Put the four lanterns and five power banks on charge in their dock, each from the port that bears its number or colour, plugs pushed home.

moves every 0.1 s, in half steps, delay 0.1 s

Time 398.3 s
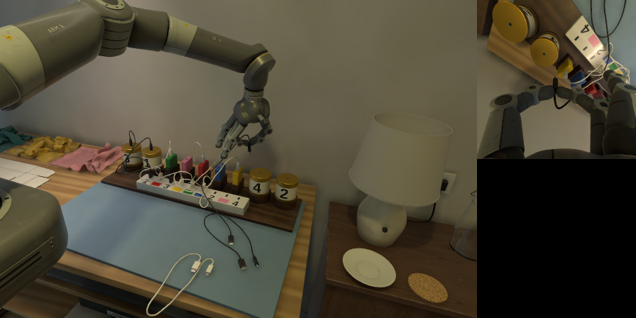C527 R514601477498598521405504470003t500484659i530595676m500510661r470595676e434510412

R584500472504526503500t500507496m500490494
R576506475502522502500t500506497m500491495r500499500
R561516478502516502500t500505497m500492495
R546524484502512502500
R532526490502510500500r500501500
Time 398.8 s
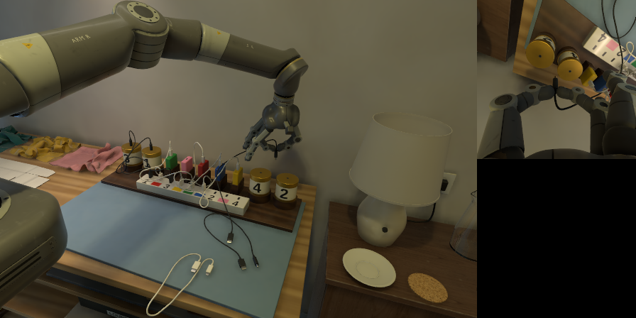C527 R535603470499597523400501492003t500484659i530594676m500510661r470594676e452515407

R524528492502508500500
R521526494502506500500
R522526492502506500500
R522528492
R517522495500502500500
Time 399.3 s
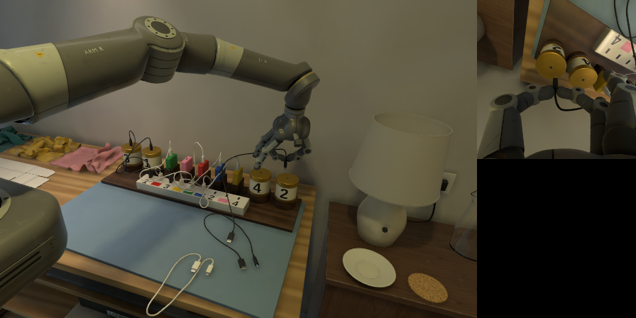C527 R543610468500597524400500500003t500484659i530594676m500510661r470595676e459521405

R507516497
R500510500
R500506500
R500504500
hold
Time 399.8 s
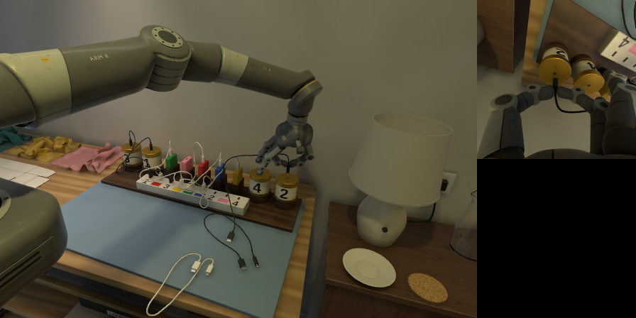C527 R545615467500597524400500500003t500484659i530594676m500510661r470595676e461524404

hold
R500500500
hold
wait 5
R500502498t500507496i500502500m500489493r500501499
R501504496t500508496i500501500m500488493
